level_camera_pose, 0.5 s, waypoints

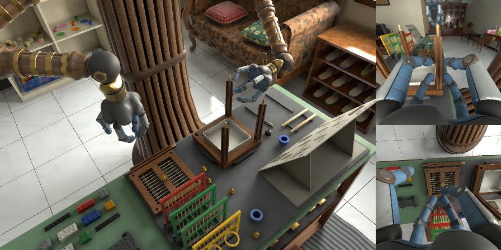R -234 696 623, 4 100 7, 98 -2 -21, 87, tips 0 -89 179, 17 0 179, 0 17 179, -17 0 179. L 152 798 924, -82 7 -57, -46 -69 57, 46, tips 0 33 179, 33 0 179, 0 -32 178, -33 0 179. Base. Camera 973, -5 73 68, 100 7 0
R441674406504600507598498479087t500500500i500500500m500500500r500500500 L538699481418507443454431557046t500500500i500500500m500500500r500500500 B500500500

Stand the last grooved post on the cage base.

R437685413506599512593490537087 L557687488429551451430454554046t500499499i500500499
